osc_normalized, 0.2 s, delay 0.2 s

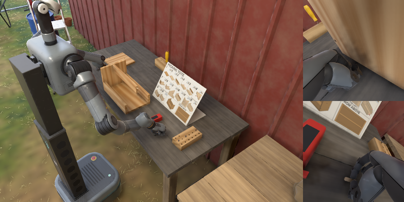R 424 -423 787, 0 -1 -100, 87 -50 0, 0, tips 17 36 107, 24 53 109, 6 45 65, -13 42 58. L 554 286 785, -14 -20 -97, -82 57 1, 0, tips 38 -63 102, 25 -42 64, 6 -40 65, -13 -37 59. Base. Camera -360 -1198 2048, 51 55 -66, 72 -69 -1

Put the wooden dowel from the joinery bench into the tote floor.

[0.001, -0.001, 0.046, 0.000, 0.000, 0.000, 1.00, 0.000, 0.000, 0.000, 0.000, 0.000, 0.000, 0.000, 0.000, 0.000, 0.000, 0.000, 0.000, 0.000, 0.000, 0.000, 0.000, 0.000, 0.000, 1.00, 0.000, 0.000, 0.000, 0.000, 0.000, 0.000, 0.000, 0.000, 0.000, 0.000, 0.000, 0.000, 0.000, 0.000, 0.000]
